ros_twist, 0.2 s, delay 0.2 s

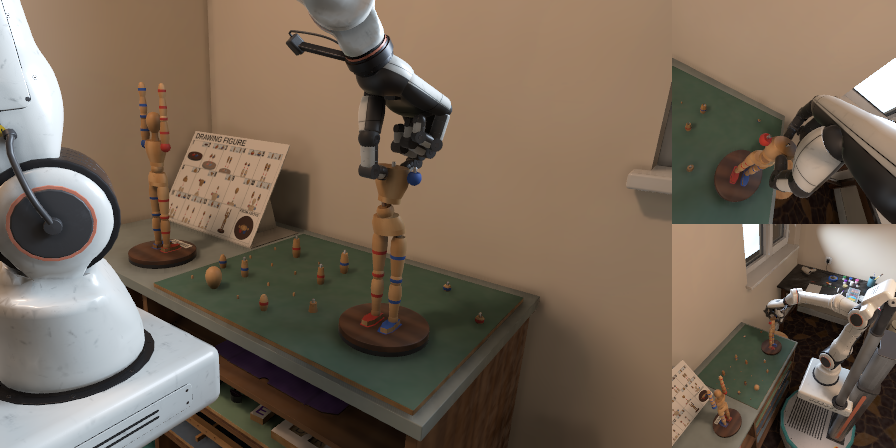R 504 -156 290, 6 -1 -100, 97 -22 6, 18, tips 24 39 154, 25 93 157, 9 63 90, -14 61 80, -31 59 72. Base. Camera -158 -517 435, 78 56 -29, 59 -81 4

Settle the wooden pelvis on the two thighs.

twist: {linear: {x: 0.001, y: -0.002, z: 0.004}, angular: {x: 0.00, y: 0.00, z: 0.00}}
gripper: {position: 0.003}
thumb: {thumb_x: 0.000, thumb_y: 0.000, thumb_z: 0.000}
index: {index_x: 0.000, index_y: 0.000, index_z: 0.000}
middle: {middle_x: 0.000, middle_y: 0.000, middle_z: 0.000}
ring: {ring_x: 0.000, ring_y: 0.000, ring_z: 0.000}
little: {little_x: 0.000, little_y: 0.000, little_z: 0.000}
cmd_vel: {linear: {x: 0.000, y: 0.000}, angular: {z: 0.00}}
